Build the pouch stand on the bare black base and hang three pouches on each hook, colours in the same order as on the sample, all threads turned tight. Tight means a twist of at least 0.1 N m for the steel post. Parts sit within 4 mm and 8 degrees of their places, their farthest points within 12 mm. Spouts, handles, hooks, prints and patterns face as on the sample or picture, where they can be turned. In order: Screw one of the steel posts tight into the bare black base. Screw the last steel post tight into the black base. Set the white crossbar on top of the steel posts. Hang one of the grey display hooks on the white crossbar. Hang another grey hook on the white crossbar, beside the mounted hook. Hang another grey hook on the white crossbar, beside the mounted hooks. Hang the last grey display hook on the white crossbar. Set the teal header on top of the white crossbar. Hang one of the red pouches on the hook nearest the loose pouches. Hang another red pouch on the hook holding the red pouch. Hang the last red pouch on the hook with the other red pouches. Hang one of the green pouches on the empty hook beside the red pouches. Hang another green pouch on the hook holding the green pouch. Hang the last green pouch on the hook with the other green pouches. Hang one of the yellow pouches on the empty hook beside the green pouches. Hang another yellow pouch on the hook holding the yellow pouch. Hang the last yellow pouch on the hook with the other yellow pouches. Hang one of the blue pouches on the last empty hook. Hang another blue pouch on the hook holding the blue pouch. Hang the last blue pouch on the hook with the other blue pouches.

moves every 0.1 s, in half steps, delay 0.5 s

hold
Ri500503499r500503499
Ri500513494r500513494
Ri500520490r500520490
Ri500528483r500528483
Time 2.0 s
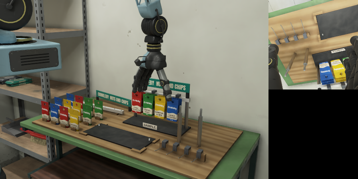C515 R521583542500600500438500578152t500408676i530590678m500590678r470590678e481409515

Ri500521485r500521485
Ri500511491r500511491
Ri500505496r500505496
hold
Ri500507494r500507494
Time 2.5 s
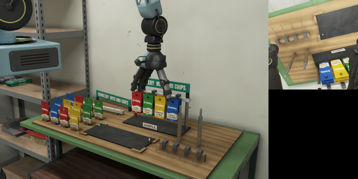C515 R521583542500600500438500578152t500407676i530616665m500590678r470616665e481409515

R509502504500492500500t500504500m500497500
R522504511500482500500t500507500m500493500
R533506516500472500500t500510500m500490500
R540508519502466501500t500510499m500490499
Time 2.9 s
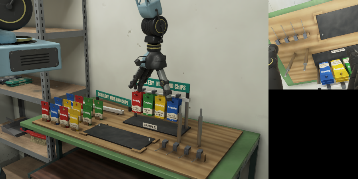C515 R521583542500600500438500578152t500407676i530620661m500590678r470620661e481409515

R544508521502464501500t500510499m500490499
R544510521500462500500t500508500m500490500
R544508521500462500500t500506500m500490500
R543508523502464501500t500506500m500489500
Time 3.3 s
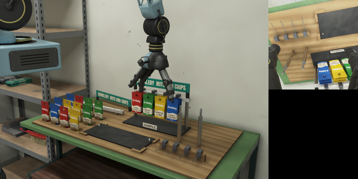C515 R525583544500600500429500570145t500414676i530624657m500583679r470624657e484411515

R542508520502464501500t500507500m500489500
R542510520500462500500t500508500m500489500
R543508523500462500500t500508499m500489500
R543508523502464501500t500508500m500488500
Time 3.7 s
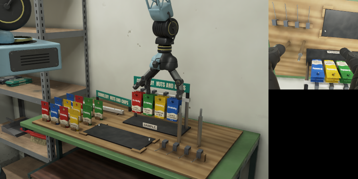C515 R534585549499600500412499547122t500425676i530625657m500570678r470625657e491417512

R544510521502464501500t500508500m500488500e527532493
R543514519500464500500t500509500m500488500
R536522518501468498500t500509500m500489500
R527534514501478498500t500510500m500489500
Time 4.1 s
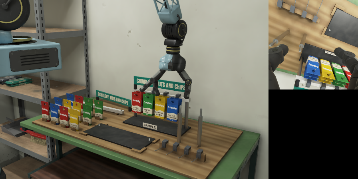C515 R544587554498600499402498520101t500433676i530625657m500556678r470625657e498423509

R514530508500488500500t500509500m500488500
R505514503t500510500m500488500
R500502500501500498500t500510500m500495500
Rt500511500m500496500
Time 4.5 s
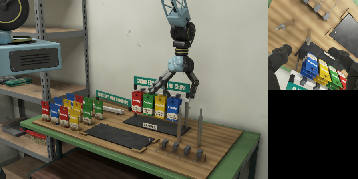C515 R554591558497600499400497491075t500443676i530625657m500541678r470625657e504431508

Rt500512500m500498500
Rt500512500
Rt500508500
Rt500505499i500499501m500490498r500499501
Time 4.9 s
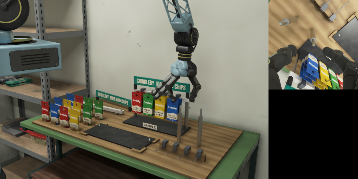C515 R555595559497600499401497488054t500453676i530625657m500530678r470625657e507435508

Rt500501500i500500499m500499500r500500499
R500516500t500504500
R497538500t500507498i500499500m500495498r500499500
R496552499t500501500i500503497m500502501r500503497
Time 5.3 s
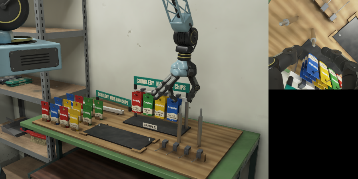C515 R555595559498600499401497488040t500465676i530625657m500528678r470625657e506435508

R496556499t500502500m500503501
R498550499i500503497r500503497
R498542499i500503497r500503497
R500536500
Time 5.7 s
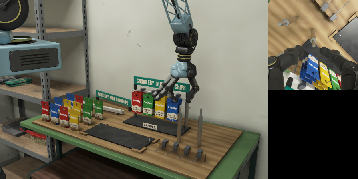C515 R555598559498600499401497488032t500469676i530620661m500524677r470620661e508438509

R500534500501500498500i500507494r500507494
R501522498i500507494r500507494
R500508497i500505496r500505496
Ri500503497r500503497
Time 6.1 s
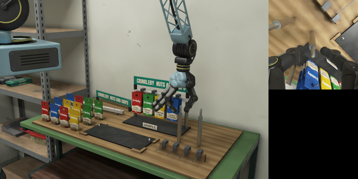C515 R554610559497600499401497488033t500471676i530618663m500527678r470618663e511445512

Rm500499500
Rt500504500m500495500
hold
R500500500t500505500m500495500
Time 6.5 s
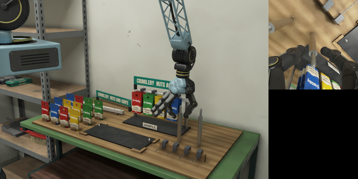C515 R554614559498600500401498488033t500471676i530624658m500527678r470624658e512449513

Rt500504500m500495500
Rt500504500m500495500
Rt500504500m500495500
Rt500504500m500495500
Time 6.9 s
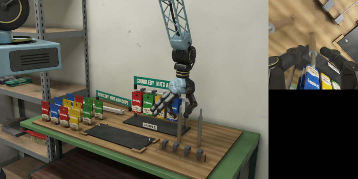C515 R554614559498600500401498488027t500473676i530625657m500524678r470625657e512449513

Rt500501500m500499500
Rt500504498i500498502m500491496r500498502
Rt500511495i500493506m500481491r500493506
Rt500518492i500493506m500472486r500493506
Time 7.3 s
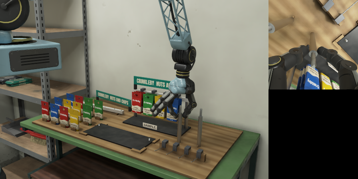C515 R554614559498600500401498488017t500478676i530625657m500518678r470625657e512449513

Ri500492506r500492506
Ri500492506r500492506
Ri500492506r500492506
Ri500492505r500492505
Ri500492505r500492505
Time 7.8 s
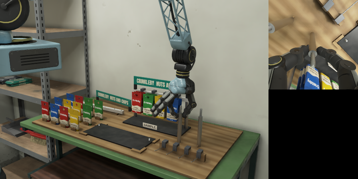C515 R554614559498600500401498488014t500479675i530621660m500516677r470621660e512449513

Ri500492505r500492505
R499482502i500492505r500492505
R497460500i500492504r500492504
R477454501500498500500
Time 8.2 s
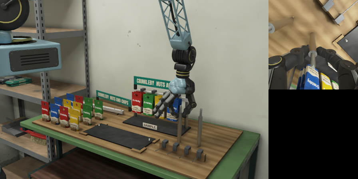C515 R554614559498600500401498488013t500480675i530612667m500516677r470612667e512449513

R450468501500494500500i500496502r500496502
R428482505500492500500i500496502r500496502
R415488506499492502500
R406492504499492502500
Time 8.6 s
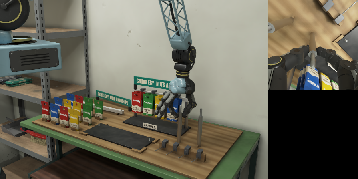C515 R554612559498600500401498488013t500480675i530602673m500516677r470602673e511446512

R407492503499490502500e461464534
R422500503499492502500
R444510502500494500500
R470512501
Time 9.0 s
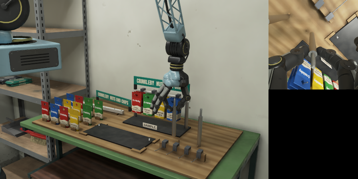C515 R542606559498600500401498484013t500480675i530596676m500516677r470596676e505437514

hold
hold
hold
R491502496500500503500
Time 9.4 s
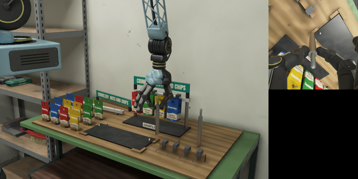C515 R524605560498600499402498478013t500480675i530595676m500516677r470595676e498432521

R483506490
R483508490
R487510494
hold
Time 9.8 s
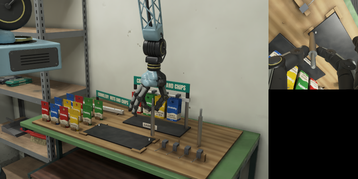C515 R522606560498600499403498477013t500480675i530595677m500516677r470595677e498432522

hold
hold
hold
R500500500
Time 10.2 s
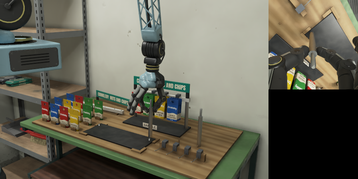C515 R519608558497600500403497477013t500480675i530595677m500516677r470595677e498432522

R500504500
R500506500
R500508500
R500510500
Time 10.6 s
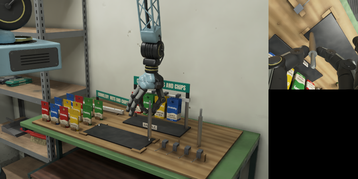C515 R519608558497600500403497477013t500480675i530595677m500516677r470595677e498432522

R498510499
R500508497
hold
R500498500
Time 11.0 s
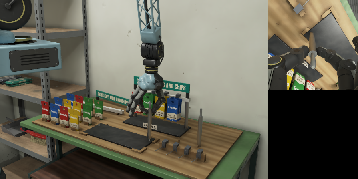C515 R519609558497600500403497477013t500480675i530595677m500516677r470595677e498433523

hold
hold
hold
hold
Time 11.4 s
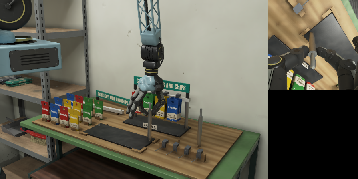C515 R519611558497600500403497477013t500480675i530595677m500516677r470595677e499435523

hold
R498500499500504500500
R498500499501516496500
R498500499500536493500
R498500499499570494500
R498500499498596499500
R498500499500606500500
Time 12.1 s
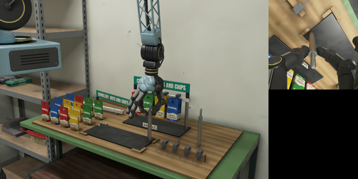C515 R519611558497600500402497478013t500480675i530595677m500516677r470595677e499435523

R498500499500608500500
R498500499500608500500
R498500499500608500500e471500538
R497500500500608500500
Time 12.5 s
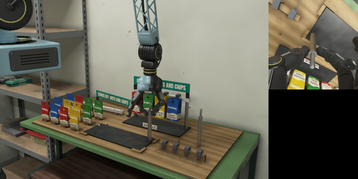C515 R519611559500600500403500526013t500480675i530595677m500515677r470595677e493433530

R497500500500608500500
R498500499499606502500
R498500499499606502500
R499500502500608500500
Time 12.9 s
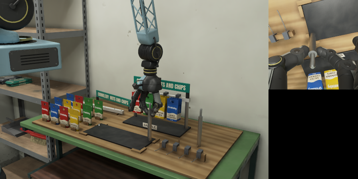C515 R519611559500600501453500588013t500480675i530595677m500516677r470595677e488433537

R498500499498608499500e460510545
R498500499499606502500
R500500500500606500500
R500500500500608500500e454518548
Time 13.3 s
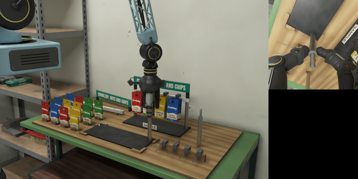C515 R519611559500600500542500591013t500480675i530595677m500516677r470595677e482434544

R498500499500606500500
R499500502500602500500
R500500500500598500500
R498500499500596500500
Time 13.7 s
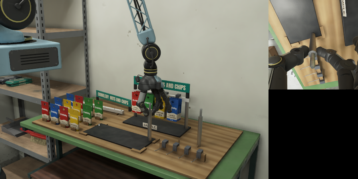C515 R519611559500600500591500541013t500480675i530595677m500515677r470595677e475436552

R500500500500594500500e459526540
R500500500499592502500
R500500500500590500500
R500500500500588500500
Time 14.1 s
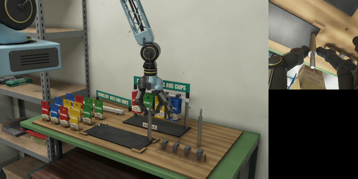C515 R519611559500600500594500465013t500480675i530595677m500515677r470595677e466440562

R498500499500586500500
R498500499500586500500e473522525
R498500499500586500500e464530531
R500500500500584500500e465530529
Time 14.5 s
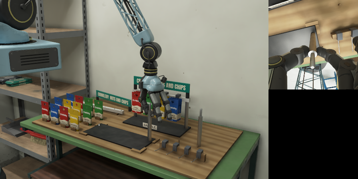C515 R519611558500600500548500412013t500480675i530595677m500516677r470595677e458445569

R500500500500582500500
R500500500500582500500e480518515
R498500499500582500500
R498500499498582499500
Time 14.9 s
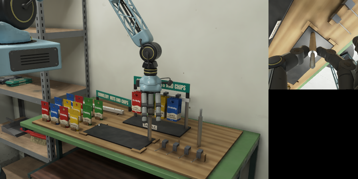C515 R519611558500600500485500401013t500480675i530595677m500515677r470595677e452450575

R498500499501582498500e485514511
R498500499501576498500
R500500497500548500500
hold
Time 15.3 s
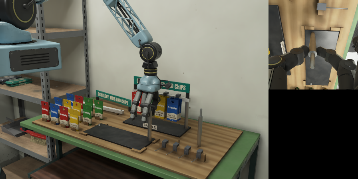C515 R519611558500600500430500429013t500480675i530595677m500515677r470595677e447454578

R501500498500502500500
hold
hold
Rt500513495m500480492
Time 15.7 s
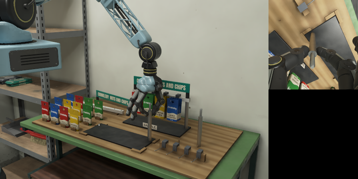C515 R519611558500600500404500473013t500480675i530595677m500515677r470595677e444457580

R500500500500492500500t500505499m500493498
R498500499500462500500t500499500m500500501e538462471
R500500500500430500500m500501500e566438449
R503502500500416500500t500500499
R502500501500412500500t500500499m500501499
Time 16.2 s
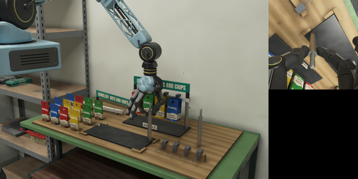C515 R519611558500600500403500474013t500480675i530595677m500516677r470595677e444457580

R498500503500412500500t500498500m500502499
R499498502500412500500t500498500
R501500498500412500500
R502500501500412500500t500499500i500504498m500501500r500504498
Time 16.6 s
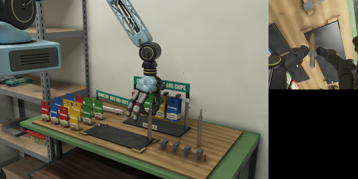C515 R519611558500600500423500436017t500478675i530595677m500518678r470595677e453448573

R499500502499410502500i500516491m500503501r500516491e530482472
R500498500499408502500t500500501i500519489r500519489
R501498498502404501500i500516490r500516490e537480465
R501498498502402501500t500499501i500513491r500513491
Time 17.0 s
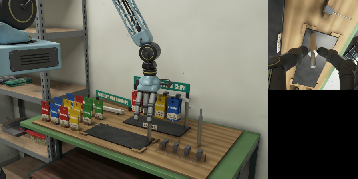C515 R519612559501600500480500402020t500476675i530595677m500520677r470595677e460443567

R498500499500398500500i500510492m500501500r500510492
R500500500500392500500i500508494r500508494
R500500500500390500500i500505496r500505496
R501500498500392500500
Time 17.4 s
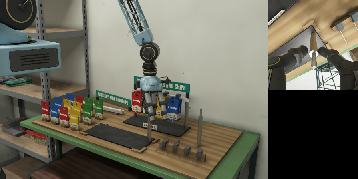C515 R519611559500600500548500412023t500476675i530612667m500522678r470612667e467439560

R500500500499392502500i500501499r500501499
R500498500499390502500
R500498500502390501500
R501500498502392501500i500502498r500502498
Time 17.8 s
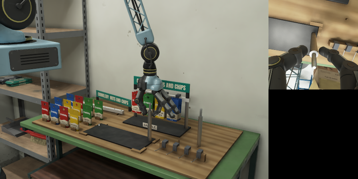C515 R519611559501600500597499474025t500475676i530624658m500523678r470624658e476435552

R500500497500392500500
R498500499500392500500
R499500502500392500500
R501500498500392500500
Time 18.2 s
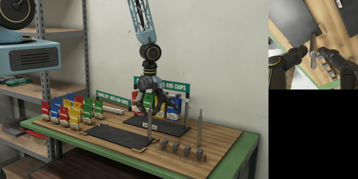C515 R519611559500600500584500554025t500475676i530623659m500523678r470623659e483434543

R501500498500392500500
R500500500500390500500
R500500500500390500500
R500500500500392500500e524508470
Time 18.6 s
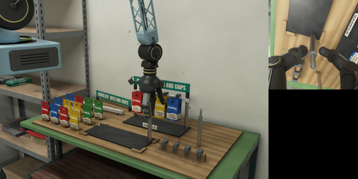C515 R519611559500600500517500599025t500475676i530623659m500523678r470623659e489433536

R501500498500392500500
R500500500500392500500
R500500500500392500500
R500500500500396500500t500501500i500502498m500499500r500502498
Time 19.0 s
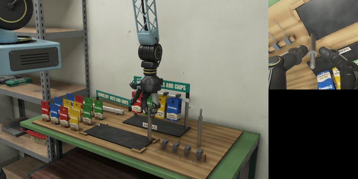C515 R519611559500600500438500578025t500475676i530623659m500523678r470623659e495434528

R500500500500432500500t500505500m500495500
R500500500500474500500
Rt500505500m500495500
Rt500505500m500495500
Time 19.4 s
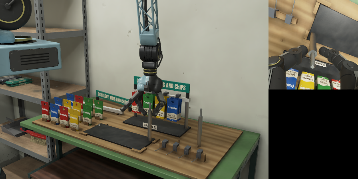C515 R519611559500600500400500507025t500475676i530623659m500523678r470623659e501435520

Rt500503499i500502498m500495498r500502498
R498500499500500500500t500509496i500499500m500485494r500499500
Rt500515493i500496504m500476489r500496504
Rt500517492i500493505m500474487r500493505
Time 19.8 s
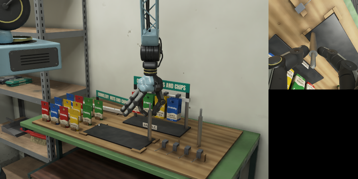C515 R519611559500600500403500476017t500479676i530622659m500519678r470622659e504436516

R500498500500506500500t500518493i500493505m500474488r500493505
R500498500500542500500i500492506r500492506
R500498500500584500500i500492505r500492505
R497498500500606500500i500493505r500493505
R497498500500610500500
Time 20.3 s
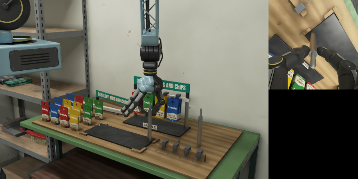C515 R519612559500600500403500476013t500481675i530618663m500517678r470618663e504436516

R498498499500610500500i500496502r500496502
R497500500500610500500i500501499r500501499
R497500500500610500500
R497498500500610500500i500498501r500498501
